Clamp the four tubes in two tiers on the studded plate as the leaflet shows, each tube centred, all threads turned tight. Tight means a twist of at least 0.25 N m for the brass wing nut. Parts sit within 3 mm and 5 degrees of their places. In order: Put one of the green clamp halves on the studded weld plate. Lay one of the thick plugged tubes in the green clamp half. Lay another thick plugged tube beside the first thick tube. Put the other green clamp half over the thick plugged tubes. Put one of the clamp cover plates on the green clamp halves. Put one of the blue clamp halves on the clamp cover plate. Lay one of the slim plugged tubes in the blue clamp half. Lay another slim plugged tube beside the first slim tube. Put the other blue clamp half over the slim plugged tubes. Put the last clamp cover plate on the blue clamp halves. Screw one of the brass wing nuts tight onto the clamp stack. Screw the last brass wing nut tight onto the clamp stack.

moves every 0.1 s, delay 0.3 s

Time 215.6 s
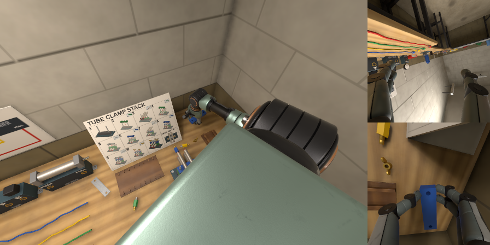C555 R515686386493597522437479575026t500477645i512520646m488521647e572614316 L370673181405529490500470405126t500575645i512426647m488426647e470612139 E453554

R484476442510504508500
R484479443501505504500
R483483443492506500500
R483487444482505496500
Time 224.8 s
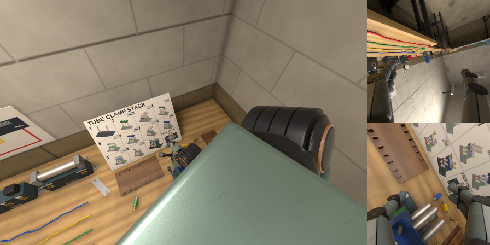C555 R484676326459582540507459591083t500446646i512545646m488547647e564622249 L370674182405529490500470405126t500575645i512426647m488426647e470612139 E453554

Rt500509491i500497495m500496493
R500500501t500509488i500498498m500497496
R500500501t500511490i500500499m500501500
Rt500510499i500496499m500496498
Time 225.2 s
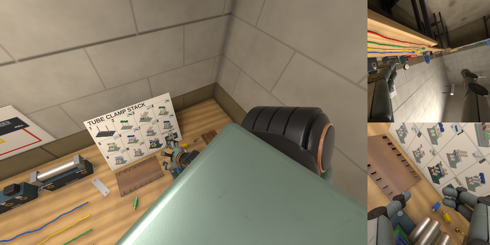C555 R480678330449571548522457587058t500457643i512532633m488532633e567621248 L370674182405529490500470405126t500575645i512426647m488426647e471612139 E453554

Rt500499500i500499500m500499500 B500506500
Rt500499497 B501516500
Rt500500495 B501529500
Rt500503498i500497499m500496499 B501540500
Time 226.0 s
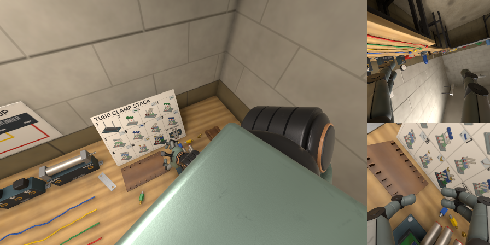C555 R480678329448571548522457587042t500469631i512529630m488528630e567621248 L369673181405529490501470405126t500575645i512426647m488426647e471612140 E453554

B503571500
B502570500
B503567500
B503563499
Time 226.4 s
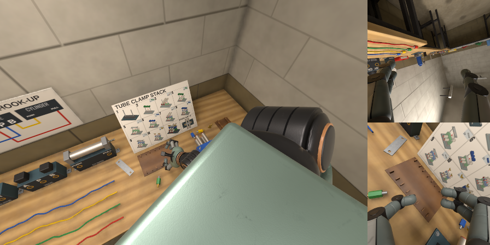C555 R480678330449571548522457587043t500469629i512529630m488529630e569621251 L369673182405529490500470405126t500575645i512426647m488426647e473612142 E453554

B502558500
B501549500
B501540500
B502528500
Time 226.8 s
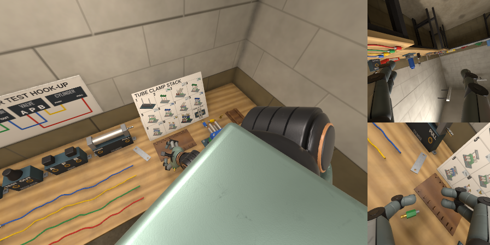C554 R481678330449571548522456587044t500469629i512530630m488530630e569621251 L370674182405529491500470404126t500575645i512426647m488426647e473612142 E453554

B501517500
hold
hold
hold
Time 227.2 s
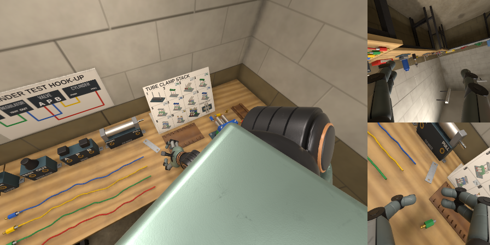C554 R481678331449571549522456587044t500469629i512530630m488530630e569621251 L370674183405529491500470404126t500575645i512426647m488426647e473612142 E453554

hold
hold
hold
R492502506495504501500
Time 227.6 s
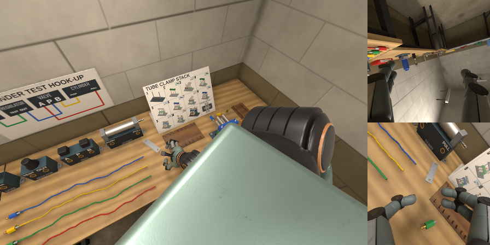C555 R480678330448571548522457587044t500469629i512530630m488530630e566621248 L369673182405529490500470405126t500575645i512426647m488426647e470612139 E453554

R485506515490509502500
R477510524485515503500
R473513527482518503500
R470513529481520503500
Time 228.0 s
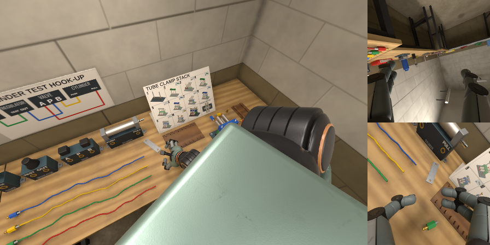C554 R479679332450572547525460588044t500469629i512530630m488530630e566622250 L370674182405529491500470405126t500575645i512426647m488426647e471612140 E453554

R472511526483519503500
R478509521487516502500
R485507515490512501500
R492503508494507500500
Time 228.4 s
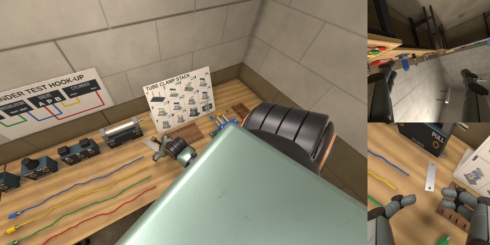C555 R468684342457581540549483586044t500469629i512530630m488530630e552629262 L370674182405529490500470405126t500575645i512426647m488426647e471612139 E453554

R498500503
hold
hold
hold
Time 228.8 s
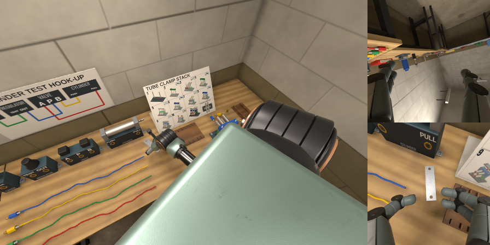C555 R462687347462585536561494579044t500469629i512530630m488530630e543632272 L370674182405529490500470405126t500575645i512426647m488426647e471612139 E453554

hold
hold
hold
R502500500
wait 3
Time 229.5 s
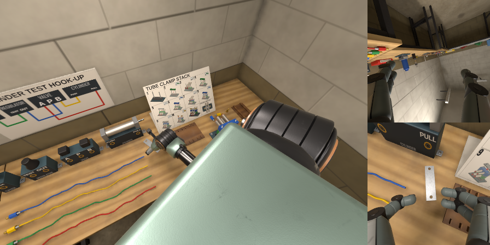C555 R462687347462585536561494579044t500469629i512530630m488530630e543632272 L370674182405529490500470405126t500575645i512426647m488426647e471612139 E453554

R496506504495500495500
R491513509489500489500
R487518515485501484500
R486522517482501481500
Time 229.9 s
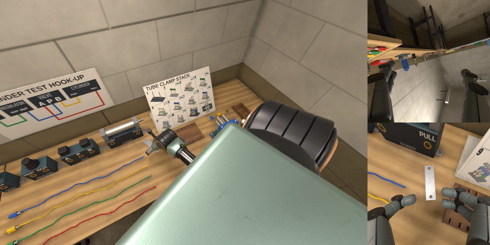C555 R462687347462585536561494579044t500469629i512530630m488530630e543632272 L370674182405529490500470405126t500575645i512426647m488426647e471612139 E453554

R486522516483500482500
R488520513485500484500
R492519509487500487500
R496517505492500491500
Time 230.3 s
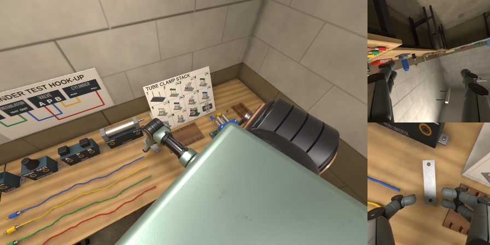C555 R458695352483597516561498580044t500469629i512530630m488530630e528631286 L370674182405529490500470405126t500575645i512426647m488426647e471612139 E453554

R499516502496500496500
R501512499
hold
hold
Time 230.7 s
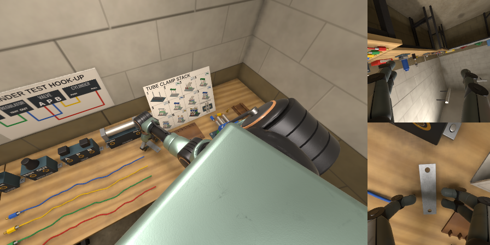C555 R455703355499600501560500580044t500469629i512530630m488530630e512623302 L370674181405529490500470405126t500575645i512426647m488426647e471612139 E453554

hold
hold
R502501500500500499500
R502502500
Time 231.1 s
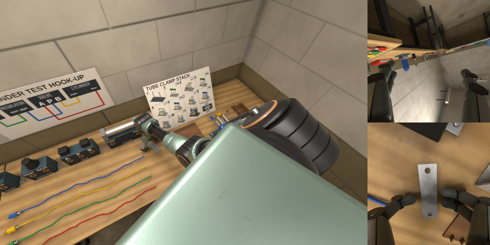C555 R455705356499600500560500580044t500469629i512530630m488530630e510622304 L370674181405529490500470405126t500575645i512426647m488426647e471612139 E453554

R501504499
R501504499
R501505500
R501499500
Ri500501501
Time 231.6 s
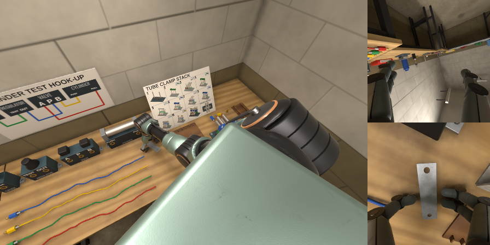C555 R455707356500600500560500580044t500469629i512530630m488530630e510621304 L370674181405529490500470405126t500575645i512426647m488426647e471612139 E453554

hold
hold
hold
hold
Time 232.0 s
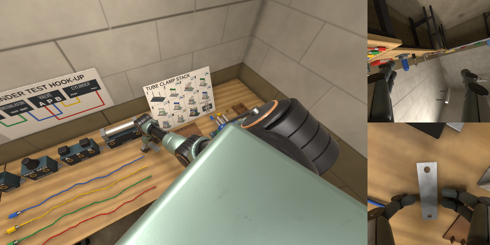C555 R455707356500600500560500580044t500469629i512530630m488530630e509621305 L370674182405529490500470405126t500575645i512426647m488426647e471612139 E453554

Rt500505500i500496500m500496500
Rt500506500i500495500
Rm500496500
Rt500504500i500495500m500496500
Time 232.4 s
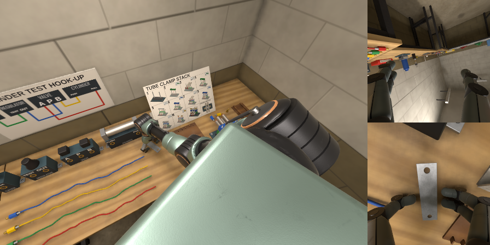C555 R455707356500600500560500580044t500469629i512530630m488530630e510621304 L370674182405529490500470405126t500575645i512426647m488426647e471612139 E453554

Ri500495500m500496500
Ri500495500m500496500
R501500500t500502500i500495500m500496500
Rt500503500i500495500m500496500
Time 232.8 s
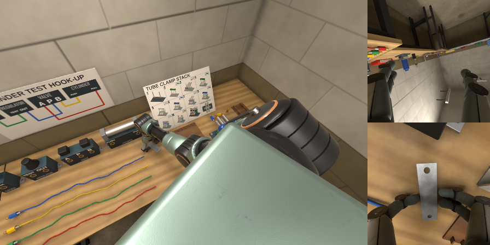C555 R455707356500600500560500580033t500475629i512524630m488525630e510621304 L370674182405529490500470405126t500575645i512426647m488426647e471612139 E453554

Rt500498500i500501500m500496500
Rt500498500i500501500m500499501
Rt500501499i500498499m500499500
R501500500t500504499i500497499
hold
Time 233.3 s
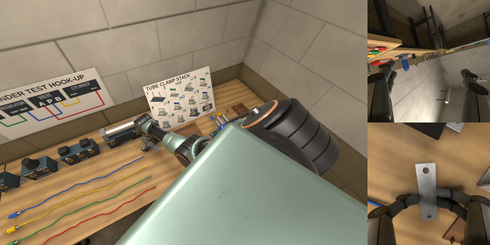C555 R455707356500600500560500580027t500476630i512520631m488521630e510621305 L370674182405529490500470405126t500575645i512426647m488426647e471612139 E453554

Rt500504499i500497499m500498499
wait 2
R502490500
R503481500501500501500
R508472500505497503500t500504499i500496499
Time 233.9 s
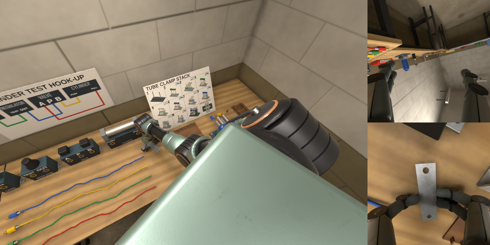C555 R455707356500600500560500580026t500476629i512520630m488520630e509621305 L370674182405529490500470405126t500575645i512426647m488426647e471612139 E453554

R515468499508493505500m500497499
R523467499513490507500
R531470501518486508500
R537473501522483509500
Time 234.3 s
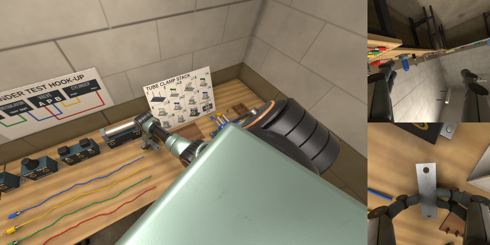C555 R457699356498600504558498581026t500477629i512520630m488520630e514624301 L370674181405529490500470405126t500575645i512426647m488426647e471612139 E453554

R540473502525482510500
R541472502527482509500
R540472502528483507500
R535475501526485505500
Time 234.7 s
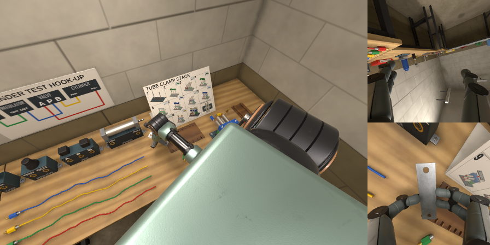C555 R469688357483595528542482589025t500477630i512519630m488519630e534631288 L370674182405529490500470405126t500575645i512426647m488426647e471612139 E453554

R528480500522489504500
R519486500515492503500
R510493501508496501500
R503498501
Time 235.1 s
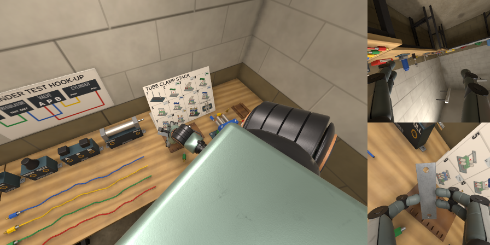C555 R483677358466577554525452584025t500477630i512519630m488519630e562628277 L369673182405529490500470405126t500575645i512426647m488426647e470612139 E453554

hold
hold
hold
hold
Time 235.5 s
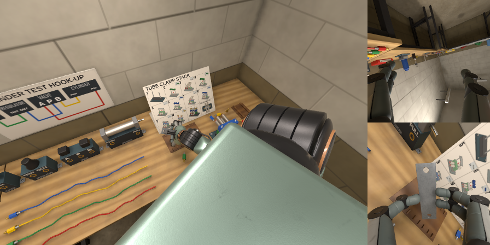C555 R487674358462571560521444580025t500477630i512519630m488519630e572625275 L370673182405529490500470405126t500575645i512426647m488426647e470612139 E453554

R500499499
hold
hold
hold
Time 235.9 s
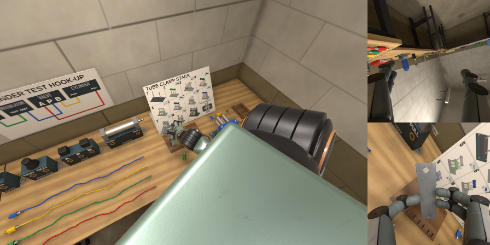C555 R487674358462571560521444580025t500477630i512519630m488519630e572625275 L370674182405529490500470405126t500575645i512426647m488426647e471612139 E453554

B499498500
B497491500
B492478500
B486464500
B481452500
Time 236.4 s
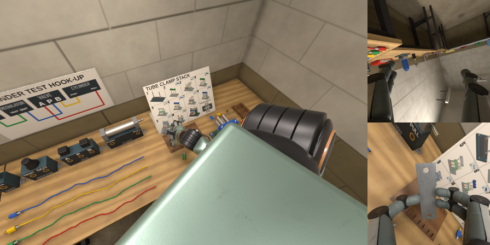C555 R487674358462571560521444580025t500477630i512519630m488519630e572625275 L370674182405529490500470405126t500575645i512426647m488426647e471612139 E453554

B479444499
B477439499
B477440499
B479444500
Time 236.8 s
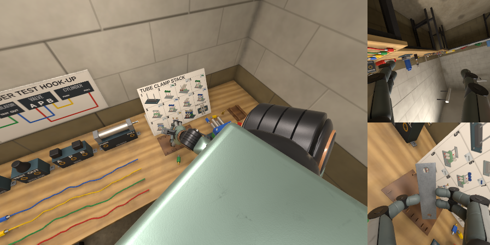C554 R488674359462571560521444580025t500477630i512519630m488519630e574625276 L371674182405530491500470405126t500575645i512426647m488426647e474612140 E453554

B482451500
B486462500
Rt500505497i500496499m500498500 B490475500
B495487500
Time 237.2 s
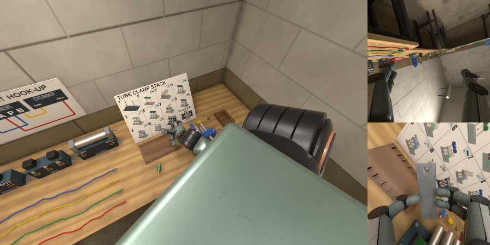C555 R486674358462571559521444580025t500477630i512519630m488519630e570625274 L369673181405529490501470405126t500575645i512426647m488426647e469612139 E453554

hold
hold
hold
hold
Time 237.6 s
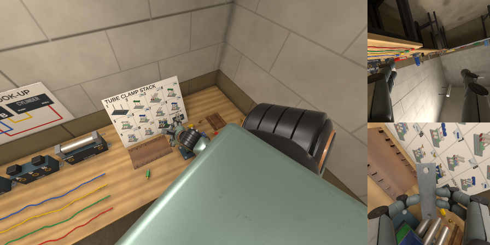C555 R486674357461571559522444580025t500477630i512519631m488520631e569625273 L369673181405529490501470405126t500575645i512426647m488426647e468612138 E453554

hold
hold
hold
hold
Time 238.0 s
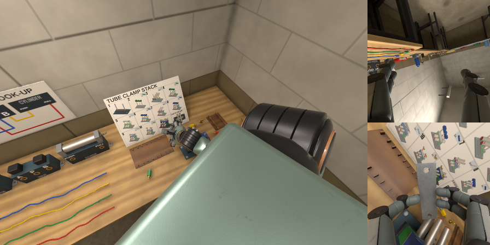C554 R487674358462571560521444580025t500477629i512520631m488520631e573625275 L370674182405529491500470405126t500575645i512426647m488426647e472612140 E453554

hold
hold
R509493501496497494500
R519487503492493488500
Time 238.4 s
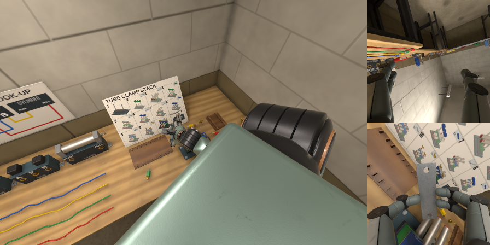C555 R487674358462571560521444580025t500477629i512520631m488520631e571625275 L369673182405529490500470405126t500575645i512426647m488426647e470612139 E453554

R527483505488488482500
R533484506485485478500
R536487507482482476500
R537494506480481477500
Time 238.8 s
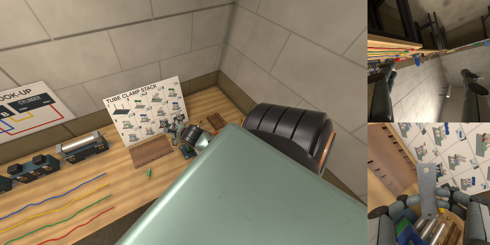C555 R490672359465576554513447584025t500477629i512520631m488520631e576623281 L370674182405529490500470405126t500575645i512426647m488426647e471612140 E453554

R536501506480481480500
R534507505481482482500t500504498i500495497
R528509503483485486500
R520508502487489490500
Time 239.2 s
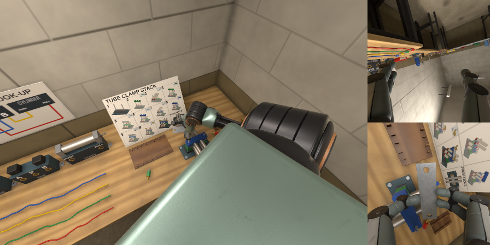C555 R504668360482594528479469593025t500477629i512520631m488520631e585609307 L369673181405529490500470405126t500575645i512426647m488426647e470612139 E453554

R512504501493494495500
R504501500
hold
hold
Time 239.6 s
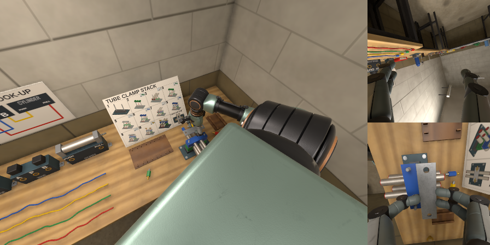C555 R516672361499600502456497590025t500477629i512520631m488520631e583606316 L370673181405529490500470405126t500575645i512426647m488426647e470612139 E453554

R501499493499500499500
R503500486498500498500
R504501481497501497500
R504502481497501497500
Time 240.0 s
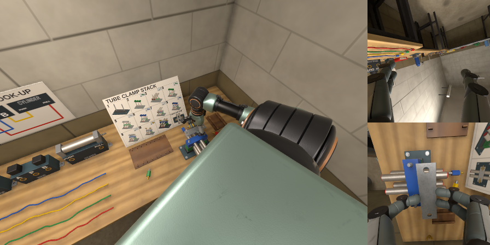C555 R517672361500600500454500589025t500477629i512520631m488520631e583606316 L370673182405529490500470405126t500575645i512426647m488426647e470612139 E453554

R503505486
R502506492498500499500
R501504496
R500501499
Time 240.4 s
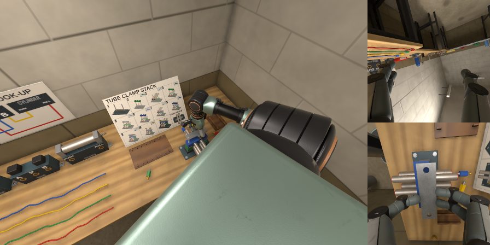C555 R519673355503600497455504589025t500477629i512520631m488520631e583607314 L370673182405529490500470405126t500575645i512426647m488426647e470612139 E453554

hold
hold
R500499499
R500500499
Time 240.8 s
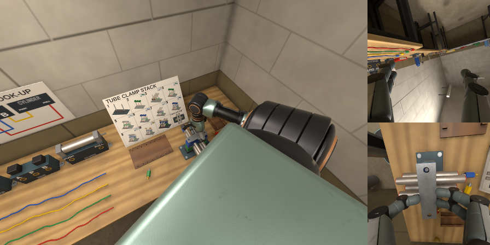C555 R519675353504600495455506589025t500477629i512520631m488520631e583608312 L370673182405529490500470405126t500575645i512426647m488426647e470612139 E453554

R500502499501500500500t500504499m500497498
R500503500
R501504499
hold
R500501499
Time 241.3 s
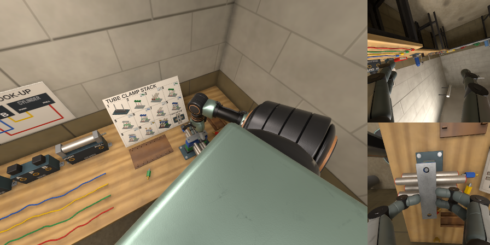C555 R519675353504600495455506589025t500477630i512519631m488520631e582609312 L370673182405529490500470405126t500575645i512426647m488426647e470612139 E453554

hold
hold
hold
hold
